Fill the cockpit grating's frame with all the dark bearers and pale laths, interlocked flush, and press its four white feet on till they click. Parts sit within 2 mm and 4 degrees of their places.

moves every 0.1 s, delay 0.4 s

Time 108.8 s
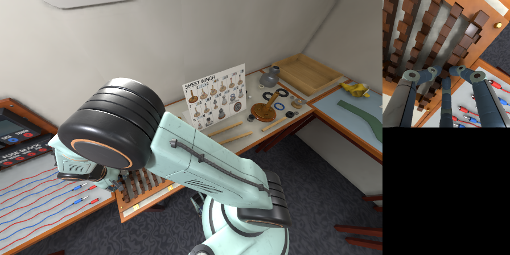C556 R415661283504600505413505451016t500482647i513508647m487508647e475538277

R500503501500500500500
R500503500
R500502500
R500502500
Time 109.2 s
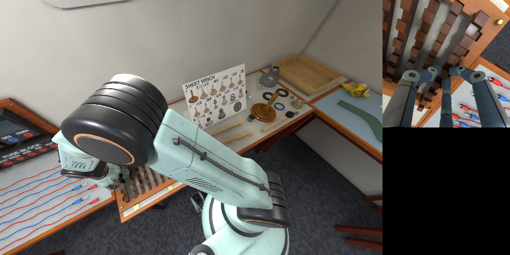C556 R415661284500600503412501453016t500482647i513508647m487508647e476537278

R500502500
R500502499
R501502499
R501503500
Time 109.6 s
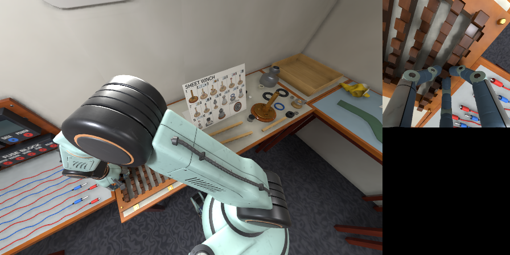C556 R415662284501600503412502453016t500482647i513508647m487508647e475538278

R500504501
hold
hold
hold
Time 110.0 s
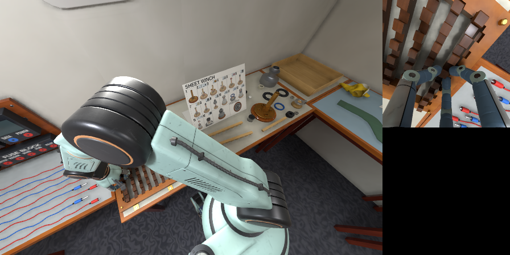C556 R415663284501600503412502453016t500482647i513508647m488508647e475539278

Rt500506498i498497499m503496499
Rt500502499i499499499m501499499
Rt500499500i501501500m499500500
Rt500497500i503502500m497501500
Rt500496500i504502500m497501500
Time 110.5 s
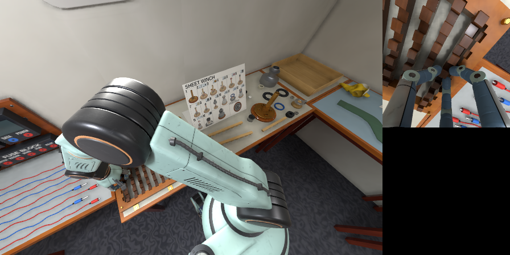C556 R415664284501600503412502453016t500482647i513508647m487508647e475539278

Ri503501500
Rt500500499i502501500m497501499
Rt500502499
R500499500t500501500i502501500m498501500
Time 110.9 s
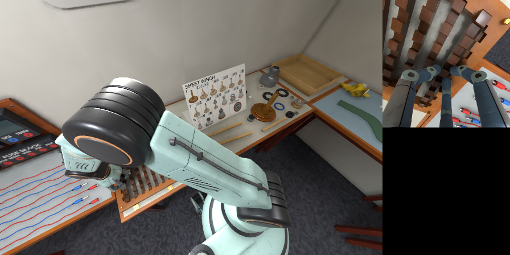C556 R415664284501600503412502453022t500479647i515509647m485509647e475539278

R500493500
R501487502500501500500m499501500
R509480509500503500500
R519476519500507499500t500499499i501500500m499501500
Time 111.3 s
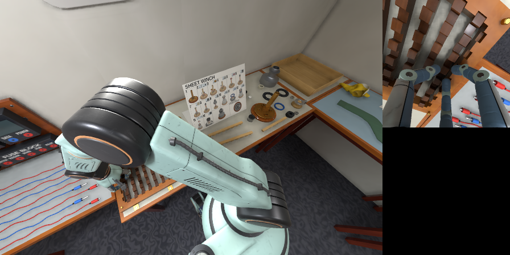C556 R415664284501600503412502453025t500479647i517510647m483510646e475539278

R530474531500511499500
R538476539499514500500i501500500m499501500
R543482543499516500500t500499500m499500500
R545488545500516499500i501501500m499500500
